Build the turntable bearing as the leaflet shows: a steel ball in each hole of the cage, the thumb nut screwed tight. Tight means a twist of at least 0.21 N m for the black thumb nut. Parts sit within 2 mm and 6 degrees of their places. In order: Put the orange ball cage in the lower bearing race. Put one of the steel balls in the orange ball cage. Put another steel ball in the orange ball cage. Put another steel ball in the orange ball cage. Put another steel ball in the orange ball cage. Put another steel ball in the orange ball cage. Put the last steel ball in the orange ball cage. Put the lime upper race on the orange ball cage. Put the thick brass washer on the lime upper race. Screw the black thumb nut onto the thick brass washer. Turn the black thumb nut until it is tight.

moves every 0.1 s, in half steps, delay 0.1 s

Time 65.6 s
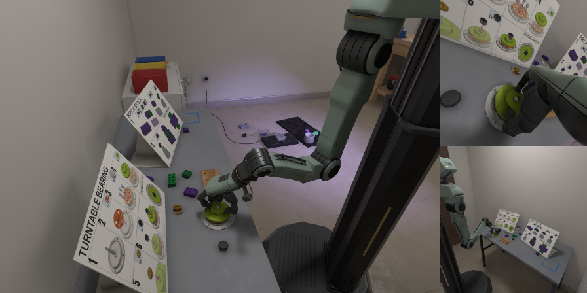C534 R498670400500600500405500531032t521521631i522591632m508554576r486552567e598646434

R474452506500514500500t502506498i501494498
R453462511501524497500t501509498i501491498
R442480516501530497500t500501500i499500500r500500502
R437492516500532500500t500501499i500499499m500500498r500501498
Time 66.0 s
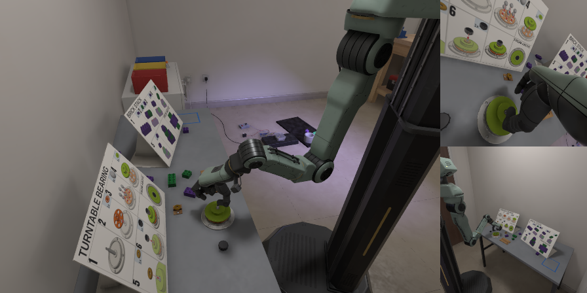C534 R491661402500600500410500543022t522528629i523585630m508553590r487548580e589645430

R437498516501534502500t500497500i500497500m499500500r500501500
R437498516501534502500t500502500r500500501
R436500517500534500500t500504500i500496500m500500501
R436502517502532499500i500498500
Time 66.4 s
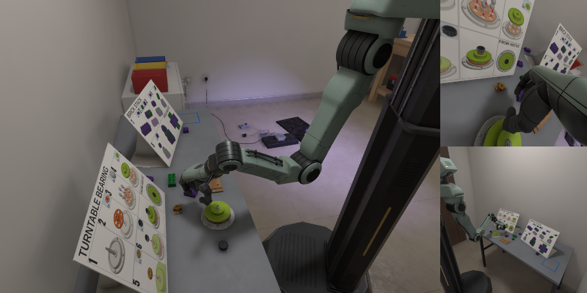C534 R479661405500600499422500563022t522526629i523583630m508553589r487549579e575641424

R439514515501530502500t500504500
R449528512501528502500t500499500i500498500r500500499
R468540509501518502500t500501499i500496499m500500498r500500498
R486540504t500501500i500499500m500500501r499500500
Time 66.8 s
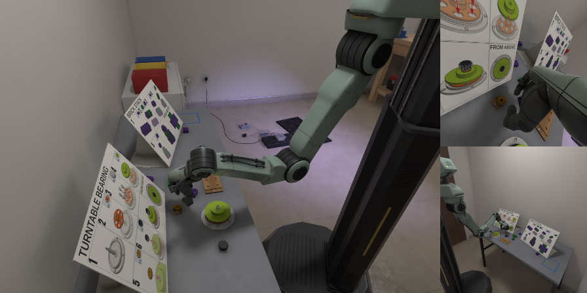C534 R466665408501600500439501579017t522531629i523581630m508553589r487548580e562635419

R498526501t500501500i500499500m500500501r500500501
Rt500501501i500502501
R502500499500500500500
R500500500
